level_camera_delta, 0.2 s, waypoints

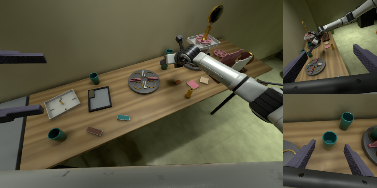R 172 474 587, -11 71 69, 99 0 16, 80. L -227 188 169, 90 27 34, 31 14 -94, 128. Base. Camera 562, 0 81 58, 100 0 0

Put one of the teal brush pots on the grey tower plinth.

R490540535500500500500 L500500500
